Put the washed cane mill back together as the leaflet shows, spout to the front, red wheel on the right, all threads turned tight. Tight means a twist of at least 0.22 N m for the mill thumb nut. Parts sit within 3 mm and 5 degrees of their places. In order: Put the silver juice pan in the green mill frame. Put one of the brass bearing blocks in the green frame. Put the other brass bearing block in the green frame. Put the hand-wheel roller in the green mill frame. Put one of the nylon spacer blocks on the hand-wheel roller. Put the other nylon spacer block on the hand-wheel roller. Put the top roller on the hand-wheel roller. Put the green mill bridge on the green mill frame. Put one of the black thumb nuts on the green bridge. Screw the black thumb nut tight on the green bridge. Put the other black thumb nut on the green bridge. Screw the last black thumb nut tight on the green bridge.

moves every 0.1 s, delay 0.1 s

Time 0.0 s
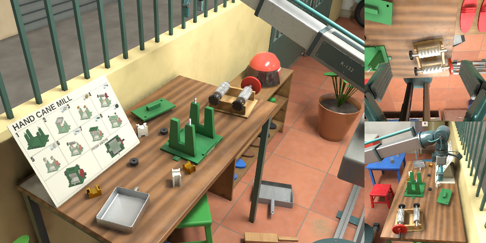C534 R510624641500600500555500583096e527575625

hold
R498502494500497500500
R494506485500493500496
R490511472500487500500
R485515461500481500497
R482518453500477500500
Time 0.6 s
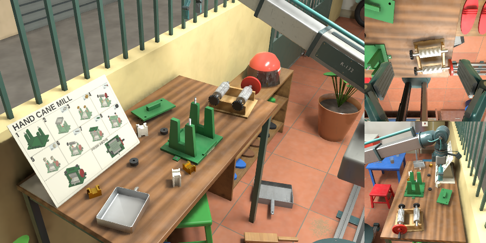C534 R508626636500600500548500587091e525578619

R481520448500475500500
R480521446500474500500
R480521446500474500495
R480521446500474500500
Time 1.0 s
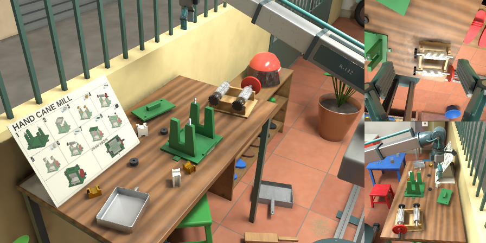C534 R502632620500600500524500597088e520584604

R479521446500473500497
R480521445500473500500
R480521445499473500497
R480521445499474500500
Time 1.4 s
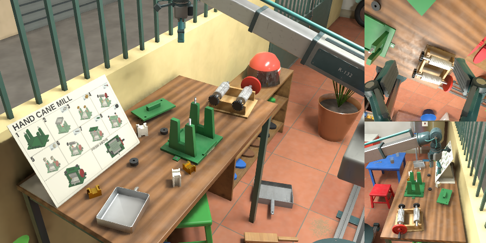C534 R495639604500600501495499600081e515590589

R480521446499474500500
R479521446500474500500
R479521446500474500495
R479521445500474500500
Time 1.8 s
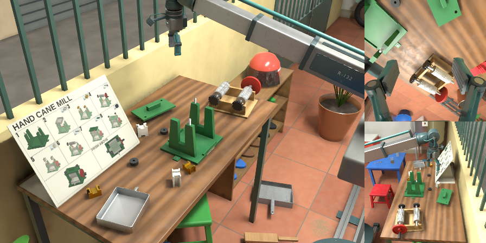C534 R489645587500600500467500595077e509595574

R480521446500474500497
R480521446499473501500
R480521446499473501497
R480521446499473500500
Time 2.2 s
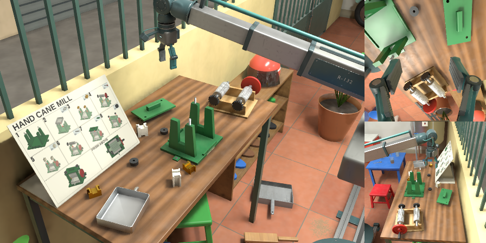C534 R482652570500600500442500582070e504601559

R480521445500474500500
R479521445500474500500
R480521445500474500495
R480521446500474500500
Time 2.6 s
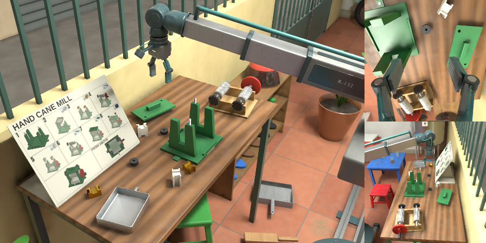C534 R476658553500600500421500562067e498607544

R480521446500474500497
R480521446500474500500
R480521446499473500500
R480521445499473500500
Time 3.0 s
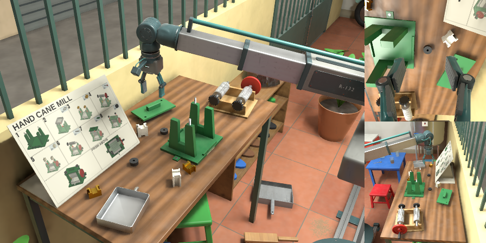C534 R469665537500600501407500538061e492613529

R479521445499473501495
R479521445500474501500
R480521446500474500497
R480521445500474500500
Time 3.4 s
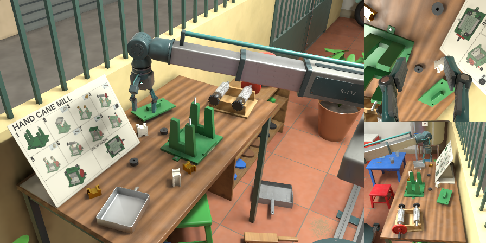C534 R463671520500600500400500509054e486619515

R480521446500474500500
R480521446499474500500
R480521446499474500495
R480521445499474500500
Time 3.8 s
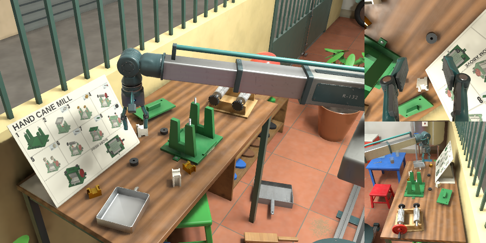C534 R456678503500600500402500481052e480624500

R479522445500473500497
R479521445500473500500
R479521446500473500500
R480521446500474501497
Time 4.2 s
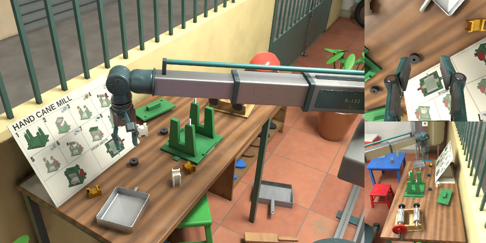C534 R450685486501600500411501454045e473630485

R480521446499474501495
R480521446499474500500
R480520445500474500497
R479521445500474500500
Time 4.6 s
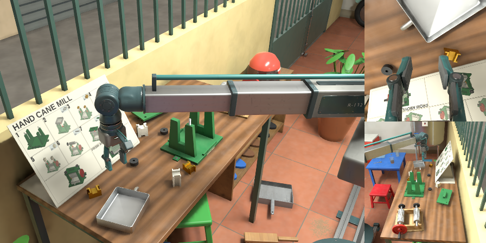C534 R443691470500600500427500431039e467636470

R480521445500474500500
R480521446500474500500
R481520448500474500497
R483518453499477500500
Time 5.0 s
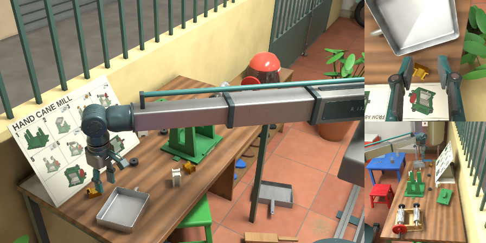C534 R437698453500600500449501414036e460642455

R486515462499481500500
R490510474499487500500
hold
R498502494
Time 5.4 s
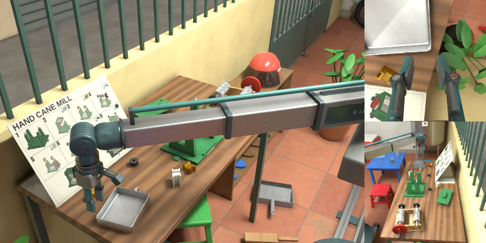C534 R432702441500600500468500405034e456645446

hold
hold
hold
R501501500
R508508498
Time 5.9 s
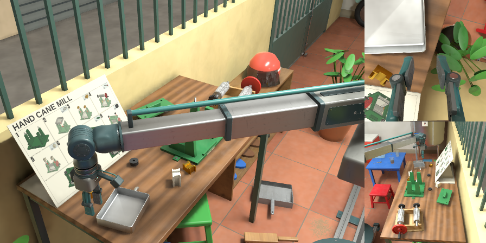C534 R432702440500600500469500405034e456645446

R516517495
R523528492
R524535492
R518537494
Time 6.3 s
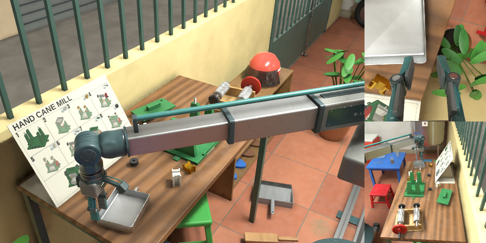C534 R437709438500600500469500405034e462651444

R510533497
R504522499
R501512500
hold
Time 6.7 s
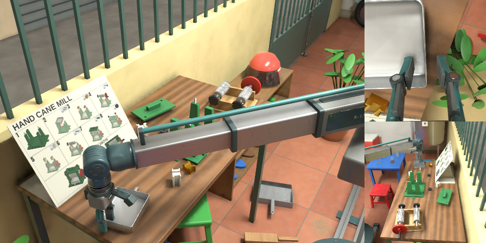C534 R440718438500600500469500405034e464659444

hold
hold
R500500500500500501466
hold
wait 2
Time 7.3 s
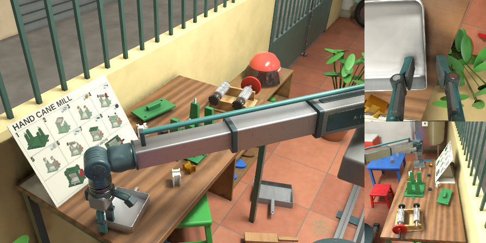C534 R440718438500600500469500405025e465659444

hold
hold
hold
hold
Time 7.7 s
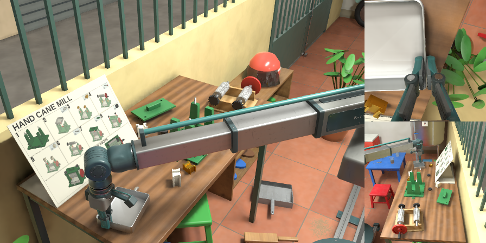C534 R440718438499600500469500405002e465659444

R500493501500501500500
R500481501500503500500
R504466509500508500500
R510453520501515499500
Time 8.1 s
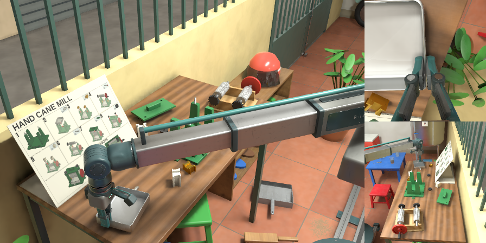C534 R440714438499600499466499406002e465655444

R516448535501520499500
R521449546501524499500
R525455554501525499500
R527460559501526499500
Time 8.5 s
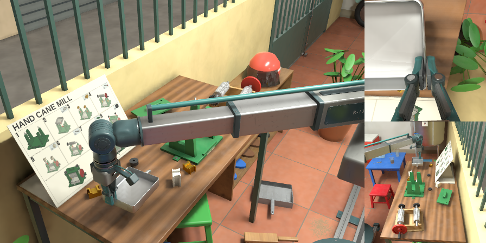C534 R446698450500600500445500416002e470641455

R528464561501526499500
R529465563501526500500
R529467563500526500500
R530468564500525500500
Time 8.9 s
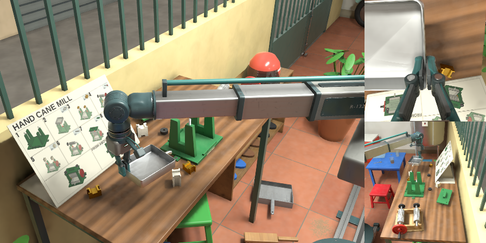C534 R455687469500600500424500435002e480632472

R530468564500526499500
R530469563501525499500
R529468563501526499500
R529469564501526499500
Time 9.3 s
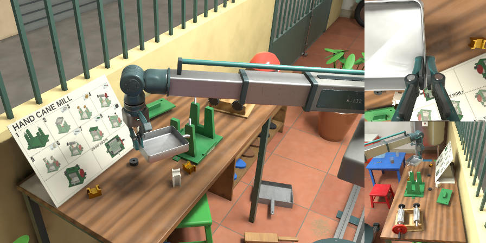C534 R464678489500600500409500458002e489623489

R529469564500526499500
R530468564500526499500
R530469564500526499500
R530468564501526499500
